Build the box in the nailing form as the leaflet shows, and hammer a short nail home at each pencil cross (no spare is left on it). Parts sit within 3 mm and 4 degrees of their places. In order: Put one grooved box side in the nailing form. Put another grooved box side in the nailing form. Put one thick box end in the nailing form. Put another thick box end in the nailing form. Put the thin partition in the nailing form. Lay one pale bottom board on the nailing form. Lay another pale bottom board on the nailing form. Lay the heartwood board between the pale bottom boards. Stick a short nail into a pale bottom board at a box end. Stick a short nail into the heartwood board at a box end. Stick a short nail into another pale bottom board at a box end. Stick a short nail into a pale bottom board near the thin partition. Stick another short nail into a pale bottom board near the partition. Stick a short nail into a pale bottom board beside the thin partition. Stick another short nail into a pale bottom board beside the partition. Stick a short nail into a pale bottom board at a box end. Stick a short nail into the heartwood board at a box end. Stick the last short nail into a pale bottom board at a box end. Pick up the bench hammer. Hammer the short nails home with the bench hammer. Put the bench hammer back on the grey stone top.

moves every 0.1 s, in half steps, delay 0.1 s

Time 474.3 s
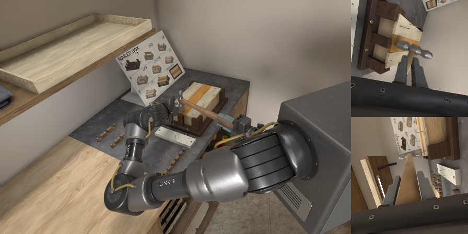C538 R532659447430499572500600501032e634685413 L489655469530544585515410541010e455646354

R531348487527500529500e491490520
R529336485529500531500e481486527
R494518500494500492500e496498500
R465696516456500454500e507512474
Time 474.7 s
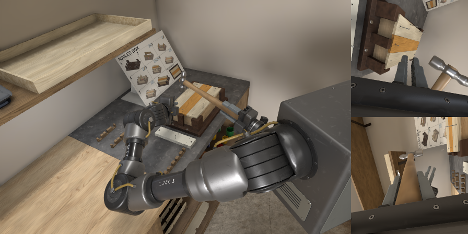C538 R535641446432478570484597515032e633684416 L489655469531544585515410541010e455646354

R477656513466500465500e509512478
R508462496509500512500e502500506
R529348487529500529500e491490522
R527338487529500531500e483486525
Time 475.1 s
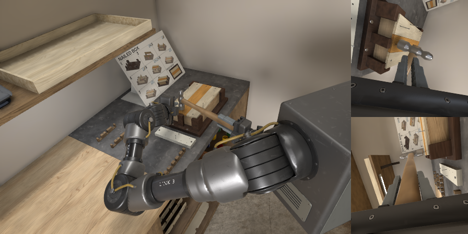C538 R532656447431491572494600506032e635685413 L489655469531544585515410541010e455646354

R496520500494500492500e498500498
R467696515456500456500e507512474
R477654513466500465500e511510477
R506464498508500510500e502498504
